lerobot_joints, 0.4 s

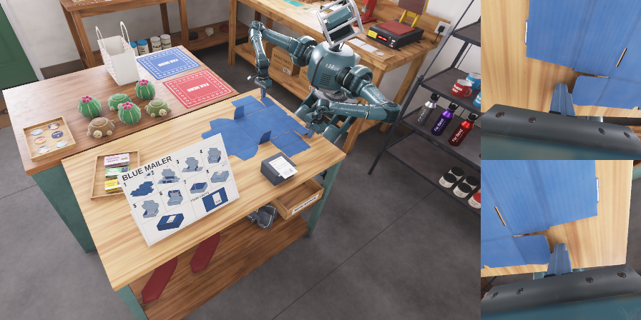R joints 116 49 -117 120 105 -69 66, 385 -163 13, -1 15 -99, -3 -99 -15, 0. L joints 108 65 -108 117 101 -79 48, 399 257 13, 0 -14 -99, -3 -99 14, 0. Torso joints 247. Base. Camera 1426 1004 1054, -42 -55 -72, -82 57 4
{"right_j1.pos": 115.8, "right_j2.pos": 49.1, "right_j3.pos": -116.9, "right_j4.pos": 120.1, "right_j5.pos": 105.5, "right_j6.pos": -68.6, "right_j7.pos": 65.9, "right_grip.pos": 0, "left_j1.pos": 107.8, "left_j2.pos": 65.4, "left_j3.pos": -107.7, "left_j4.pos": 116.9, "left_j5.pos": 101.1, "left_j6.pos": -79.2, "left_j7.pos": 47.9, "left_grip.pos": 0, "t1.pos": 246.7, "forward.pos": 0.0, "left.pos": 0.0, "turn_left.pos": 0.0}

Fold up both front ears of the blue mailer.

{"right_j1.pos": 116.9, "right_j2.pos": 49.3, "right_j3.pos": -114.0, "right_j4.pos": 119.3, "right_j5.pos": 111.2, "right_j6.pos": -65.5, "right_j7.pos": 64.4, "right_grip.pos": 0, "left_j1.pos": 109.0, "left_j2.pos": 65.4, "left_j3.pos": -105.1, "left_j4.pos": 116.4, "left_j5.pos": 108.1, "left_j6.pos": -76.5, "left_j7.pos": 47.1, "left_grip.pos": 0, "t1.pos": 246.7, "forward.pos": -0.1, "left.pos": 0.0, "turn_left.pos": 0.0}
